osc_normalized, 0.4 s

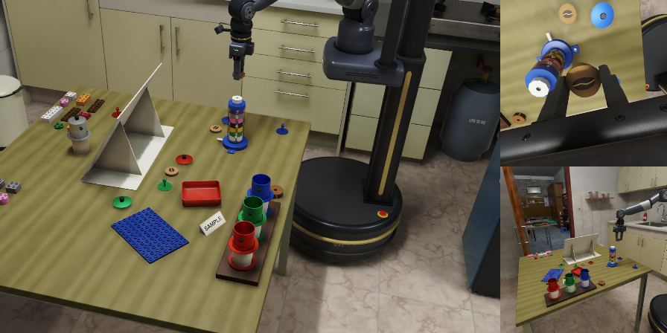R 465 457 1011, 0 0 -100, -10 -100 0, 41. Base. Camera 241 2166 1813, 8 -82 -57, -99 -13 5

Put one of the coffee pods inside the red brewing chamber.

[0.000, -0.001, 0.000, 0.000, 0.000, 0.000, 0.27, -0.364, 0.100, 0.000]
